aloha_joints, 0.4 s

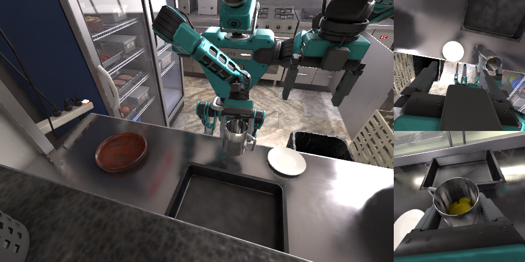R joints 120 -6 -118 115 49 -78 -51, 444 76 975, 86 10 -51, 12 -99 -1, 77. L joints 142 32 -125 76 -49 99 -147, 472 228 1168, 0 0 -100, 0 -100 0, 94. Torso joints 148. Camera 894 96 1397, -70 -24 -67, -29 96 -3
[2.481, 0.563, -2.183, 1.328, -0.854, 1.724, -2.558, 1.00, 2.103, -0.107, -2.062, 2.009, 0.861, -1.363, -0.898, 0.82, 0.148]

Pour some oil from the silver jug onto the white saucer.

[2.482, 0.564, -2.183, 1.331, -0.854, 1.723, -2.557, 1.00, 2.073, -0.140, -1.963, 1.920, 0.878, -1.232, -0.936, 0.60, 0.148]
